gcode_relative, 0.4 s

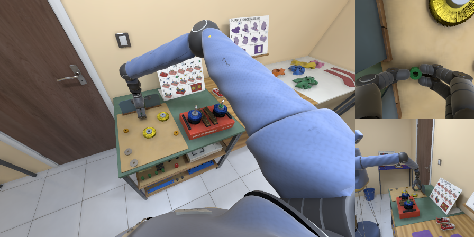R 844 107 778, 0 0 -100, -100 -4 0, 18, tips 0 -22 158, 15 19 160, -15 19 160. Head -12 47. Camera 136 -19 1452, 66 -14 -73, -21 -98 0

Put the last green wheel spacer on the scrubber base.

G91 G1 X-2.2 Y-4.4 Z60.1 A0.0 B0.0 C0.0 S3.1
M100 (thumb) 0.0 1.6 -1.2
M100 (index) 0.0 -1.6 -0.7
M100 (middle) 0.0 -1.7 -0.7
